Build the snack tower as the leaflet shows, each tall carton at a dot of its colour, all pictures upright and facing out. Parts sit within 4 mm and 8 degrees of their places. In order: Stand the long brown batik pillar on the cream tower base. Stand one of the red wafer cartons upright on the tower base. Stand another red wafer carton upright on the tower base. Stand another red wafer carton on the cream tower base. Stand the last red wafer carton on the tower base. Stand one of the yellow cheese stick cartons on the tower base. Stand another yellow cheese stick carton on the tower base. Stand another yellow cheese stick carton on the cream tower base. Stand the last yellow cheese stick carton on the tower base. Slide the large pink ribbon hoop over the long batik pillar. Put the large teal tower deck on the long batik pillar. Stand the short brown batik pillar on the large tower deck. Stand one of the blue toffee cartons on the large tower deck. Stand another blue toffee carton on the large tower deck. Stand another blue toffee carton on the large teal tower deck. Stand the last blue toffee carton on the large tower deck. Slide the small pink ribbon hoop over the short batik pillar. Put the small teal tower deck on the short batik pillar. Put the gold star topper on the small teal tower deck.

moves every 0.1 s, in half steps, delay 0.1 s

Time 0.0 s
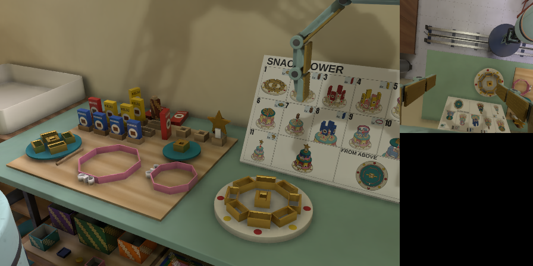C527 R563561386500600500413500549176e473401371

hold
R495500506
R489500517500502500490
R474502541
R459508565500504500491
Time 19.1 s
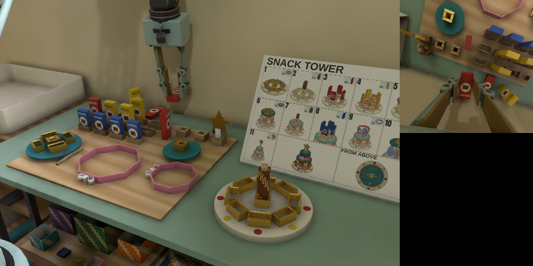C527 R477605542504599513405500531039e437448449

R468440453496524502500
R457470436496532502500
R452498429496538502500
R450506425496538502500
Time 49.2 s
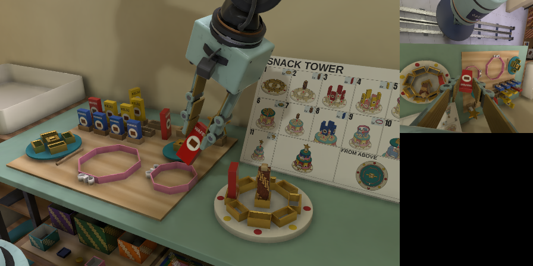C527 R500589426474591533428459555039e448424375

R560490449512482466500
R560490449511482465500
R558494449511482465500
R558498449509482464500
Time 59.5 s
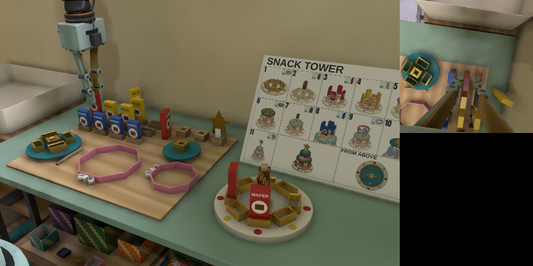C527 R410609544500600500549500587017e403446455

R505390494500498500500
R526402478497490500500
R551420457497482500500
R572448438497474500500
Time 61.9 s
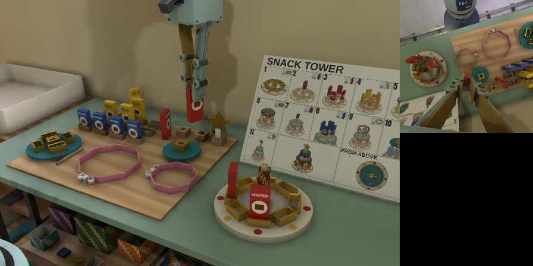C527 R498580464498600502439497579017e434423397

R590502422497468495500
R588502422497468495500
R588502422495468496500
R588502422495468496500
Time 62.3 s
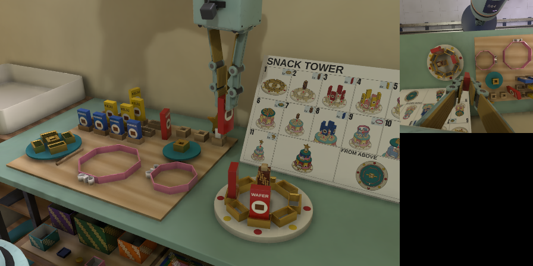C527 R516581449498600502422497563017e441424392

R589504423495468496500
R585510425497468495500
R581514430497470495500
R572522435497474495500
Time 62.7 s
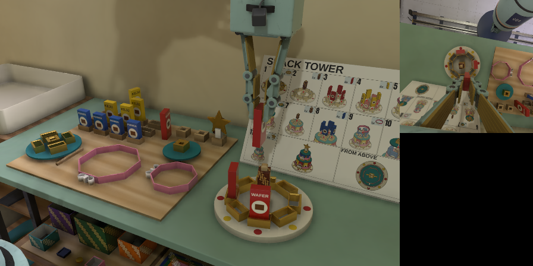C527 R533581433498600502410498543017e451426387

R564532444495476496500
R550546458497482497500
R535554470497488497500
R520558482498494496500
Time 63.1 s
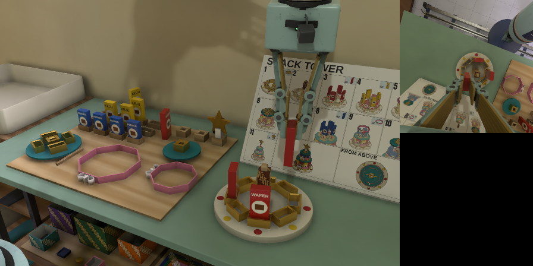C527 R546587422498600501404498528017e461430385

R506558492
R501558498
R502556501
R502546501
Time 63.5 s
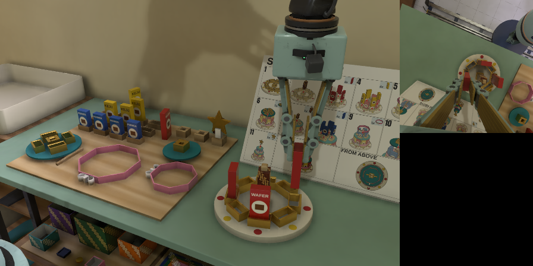C527 R549599419500600501403499525017e468434387

R500530500
R500514500
hold
R500500500
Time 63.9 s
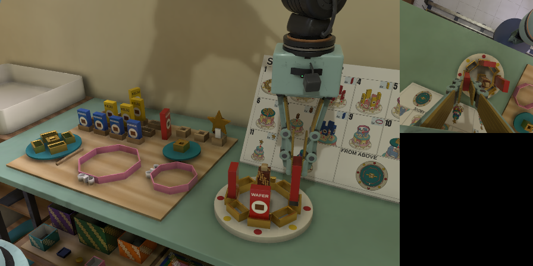C527 R549606419500600500403500525017e472436389

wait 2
R500504500
R500510500
R500518500
R500522500
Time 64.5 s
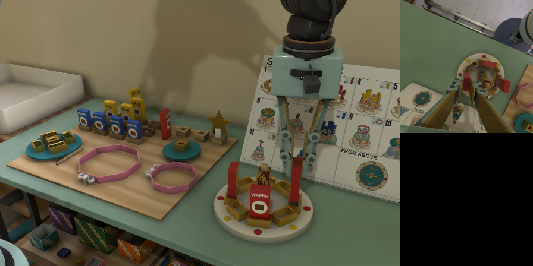C527 R549607419500600500403500525017e473437389

R500524500501500498500
R499524502
R499520502
R499516502
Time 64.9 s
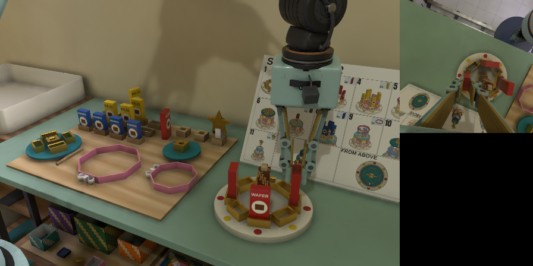C527 R549612420500600501403500525017e476439390

R498508499
hold
hold
R500504500499500502511
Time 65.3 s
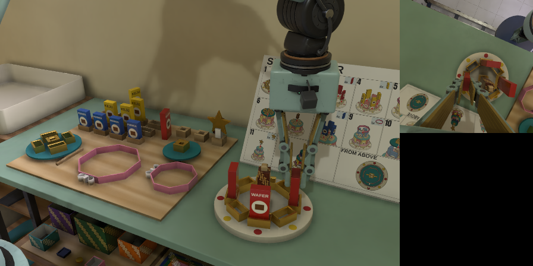C527 R548613420501600501403501525017e476439390

hold
hold
hold
R500490500
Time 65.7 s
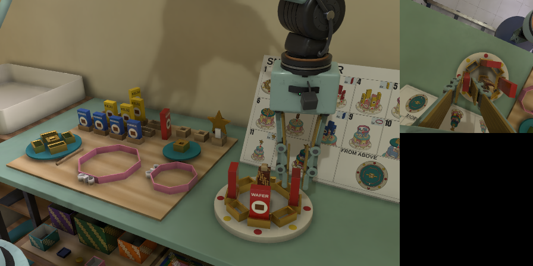C527 R548614420500600500403500525028e477440391

R500478500
R500452500
R500424500
R487410513
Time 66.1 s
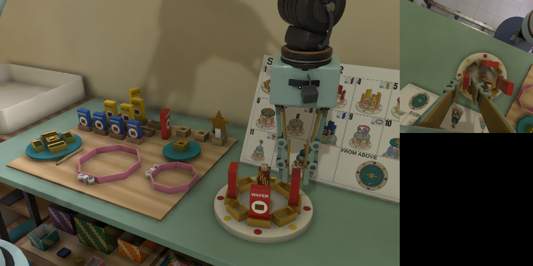C527 R548609420500600501403500525028e474437390

R467414537
R448438563
R434464580
R428490588500502503500
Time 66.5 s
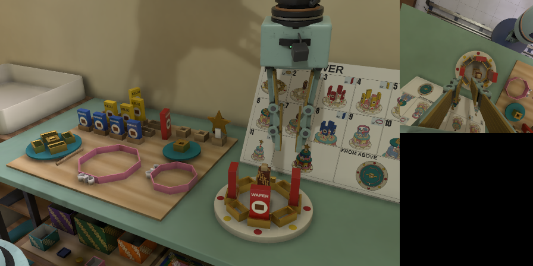C527 R543592426501600501403501525028e461431388

R425502591
R422506591502502504503
R422510591
R423512590503502503500
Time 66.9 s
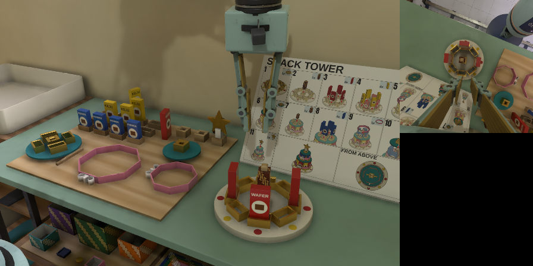C527 R528591444501600500404502526029e453429396

R422512591
R422512591
R424512590
R423512590503502505500
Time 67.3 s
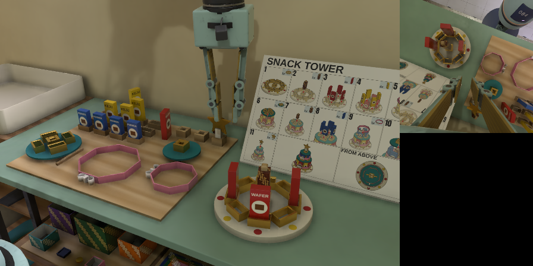C527 R513593463502600499404502527031e446429404

R424512593
R424512593
R422512591503502503500
R424512590
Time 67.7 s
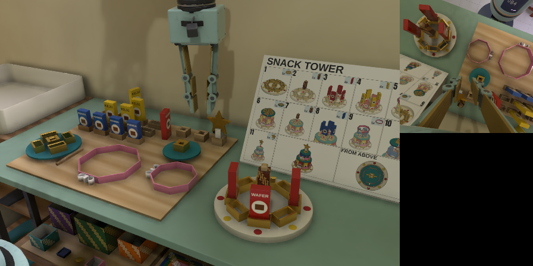C527 R498595481501600499404502528031e441431414

R424514590
R429514587505502504503
R430516582
R436522574
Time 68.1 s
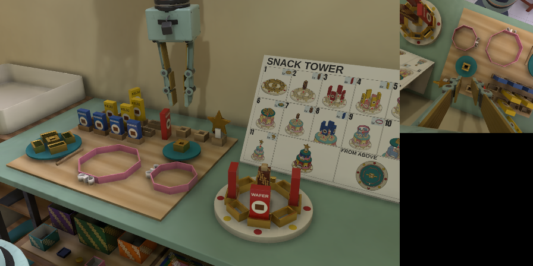C527 R483597499502600499405502530031e436434425

R444528565
R460532545
R480530525503500503500
R492522509
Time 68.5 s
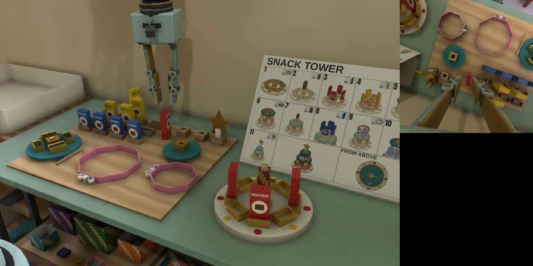C527 R472602512501600499405502530034e433438434

hold
hold
hold
hold
